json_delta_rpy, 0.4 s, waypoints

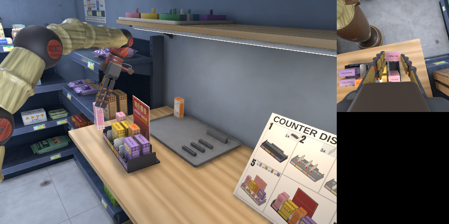R 543 347 204, -40 11 -91, 26 97 1, 48. Base. Camera 102 -551 565, 63 67 -39, 73 -68 2

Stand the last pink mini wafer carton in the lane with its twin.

{"arm": {"position": {"x": -9.7, "y": 1.1, "z": -31.3}, "rotation": {"roll": -0.8, "pitch": -0.2, "yaw": 3.8}, "grip": 0.31}, "base": {"forward": -0.1, "left": -0.1, "turn_left": 0.0}}
